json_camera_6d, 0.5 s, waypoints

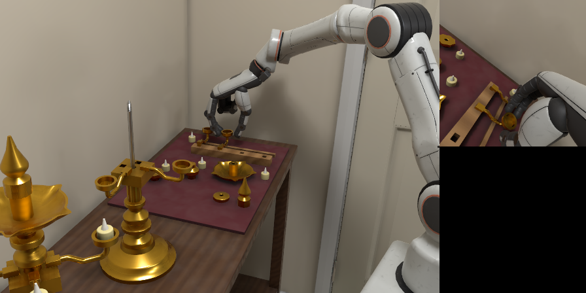R 25 -49 1421, -3 91 41, -95 -14 26, 36, tips 21 38 177, 34 95 178, 9 95 178, -14 57 94, -31 56 85. Base. Camera 1345, 2 -91 -42
{"arm": {"position": [0.025, -0.049, 1.421], "rotation": [-0.298, 0.386, -0.873, -0.954, -0.145, 0.262], "gripper": 0.036, "thumb": [0.021, 0.038, 0.177], "index": [0.034, 0.095, 0.178], "middle": [0.009, 0.095, 0.178], "ring": [-0.014, 0.057, 0.094], "little": [-0.031, 0.056, 0.085]}, "base": [0.000, 0.000, 0.000]}

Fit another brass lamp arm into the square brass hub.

{"arm": {"position": [0.025, -0.048, 1.421], "rotation": [-0.298, 0.387, -0.873, -0.954, -0.144, 0.262], "gripper": 0.014, "thumb": [0.021, 0.044, 0.177], "index": [0.034, 0.088, 0.178], "middle": [0.009, 0.090, 0.178], "ring": [-0.014, 0.056, 0.093], "little": [-0.030, 0.056, 0.084]}, "base": [0.000, 0.000, 0.000]}
